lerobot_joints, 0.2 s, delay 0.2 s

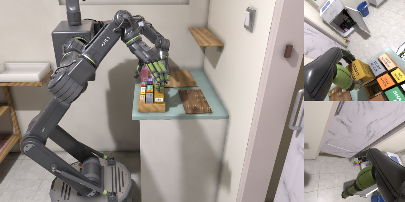R joints 142 96 -101 130 76 -111 62, 318 -444 343, -1 -1 -100, 79 -62 0, 96, tips 15 -12 123, 21 106 124, 4 106 125, -13 107 122, -28 104 102. L joints 94 18 -103 92 114 -49 -37, 420 -62 144, 1 4 -100, 18 98 4, 52, tips 17 -11 125, 22 -77 124, 4 -77 125, -10 -40 66, -22 -39 60. Torso joints 406. Base. Camera 187 -1338 708, 13 88 -45, 99 -15 0
{"right_j1.pos": 141.9, "right_j2.pos": 95.7, "right_j3.pos": -101.4, "right_j4.pos": 129.9, "right_j5.pos": 75.5, "right_j6.pos": -110.8, "right_j7.pos": 61.6, "right_grip.pos": 100, "right_thumb_x.pos": 15.0, "right_thumb_y.pos": -12.0, "right_thumb_z.pos": 123.1, "right_index_x.pos": 21.1, "right_index_y.pos": 105.6, "right_index_z.pos": 124.2, "right_middle_x.pos": 4.0, "right_middle_y.pos": 106.3, "right_middle_z.pos": 125.3, "right_ring_x.pos": -12.5, "right_ring_y.pos": 106.7, "right_ring_z.pos": 121.6, "right_little_x.pos": -28.1, "right_little_y.pos": 104.4, "right_little_z.pos": 102.2, "left_j1.pos": 93.8, "left_j2.pos": 18.4, "left_j3.pos": -102.5, "left_j4.pos": 91.9, "left_j5.pos": 113.7, "left_j6.pos": -48.9, "left_j7.pos": -37.0, "left_grip.pos": 54, "left_thumb_x.pos": 16.8, "left_thumb_y.pos": -10.7, "left_thumb_z.pos": 124.8, "left_index_x.pos": 21.6, "left_index_y.pos": -77.4, "left_index_z.pos": 124.4, "left_middle_x.pos": 4.0, "left_middle_y.pos": -77.3, "left_middle_z.pos": 124.7, "left_ring_x.pos": -9.8, "left_ring_y.pos": -40.0, "left_ring_z.pos": 66.4, "left_little_x.pos": -21.6, "left_little_y.pos": -39.4, "left_little_z.pos": 59.9, "t1.pos": 406.4, "forward.pos": 0.0, "left.pos": 0.0, "turn_left.pos": 0.0}

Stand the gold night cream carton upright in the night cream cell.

{"right_j1.pos": 142.1, "right_j2.pos": 95.4, "right_j3.pos": -101.2, "right_j4.pos": 129.7, "right_j5.pos": 75.7, "right_j6.pos": -111.0, "right_j7.pos": 61.5, "right_grip.pos": 100, "right_thumb_x.pos": 14.9, "right_thumb_y.pos": -12.0, "right_thumb_z.pos": 123.1, "right_index_x.pos": 21.1, "right_index_y.pos": 105.6, "right_index_z.pos": 124.2, "right_middle_x.pos": 3.9, "right_middle_y.pos": 106.3, "right_middle_z.pos": 125.3, "right_ring_x.pos": -12.6, "right_ring_y.pos": 106.7, "right_ring_z.pos": 121.6, "right_little_x.pos": -28.2, "right_little_y.pos": 104.3, "right_little_z.pos": 102.2, "left_j1.pos": 94.0, "left_j2.pos": 18.0, "left_j3.pos": -104.4, "left_j4.pos": 91.7, "left_j5.pos": 114.5, "left_j6.pos": -47.2, "left_j7.pos": -37.9, "left_grip.pos": 38, "left_thumb_x.pos": 16.9, "left_thumb_y.pos": -15.7, "left_thumb_z.pos": 124.7, "left_index_x.pos": 21.8, "left_index_y.pos": -73.9, "left_index_z.pos": 124.5, "left_middle_x.pos": 4.0, "left_middle_y.pos": -74.9, "left_middle_z.pos": 124.5, "left_ring_x.pos": -9.9, "left_ring_y.pos": -40.0, "left_ring_z.pos": 66.5, "left_little_x.pos": -21.4, "left_little_y.pos": -39.4, "left_little_z.pos": 60.0, "t1.pos": 404.4, "forward.pos": 0.0, "left.pos": 0.2, "turn_left.pos": 0.0}
